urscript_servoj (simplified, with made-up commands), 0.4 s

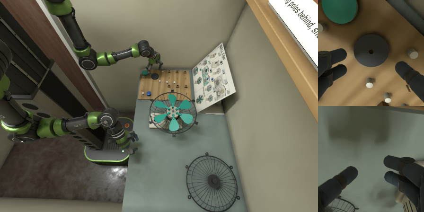R joints -10 -27 125 -40 -79 -83, 374 -239 107, 34 7 -94, -21 98 -1, 34, tips 0 -26 146, 12 25 146, -12 25 147. L joints 15 -8 107 -13 -62 -160, 454 340 74, -1 -1 -100, 84 54 -1, 63, tips 0 41 145, 12 -39 146, -12 -40 147. Torso joints 717. Base. Camera 508 -451 877, -1 51 -86, 100 3 0
right: servoj([-0.1747, -0.4730, 2.1803, -0.7064, -1.3867, -1.4571])
right: rq_move(186)
right: set_thumb([0.000, -0.026, 0.146])
right: set_index([0.012, 0.025, 0.146])
right: set_middle([-0.012, 0.025, 0.147])
left: servoj([0.2566, -0.1475, 1.8746, -0.2222, -1.0740, -2.7907])
left: rq_move(127)
left: set_thumb([0.000, 0.041, 0.145])
left: set_index([0.012, -0.039, 0.146])
left: set_middle([-0.012, -0.040, 0.147])
set_torso([0.717])
set_base([0.000, 0.000, 0.0000])

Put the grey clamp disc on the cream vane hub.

right: set_thumb([0.000, -0.027, 0.145])
left: servoj([0.2527, -0.1462, 1.7569, -0.2420, -0.9615, -2.7552])
left: set_index([0.012, -0.040, 0.147])
set_base([0.000, 0.000, -0.0001])
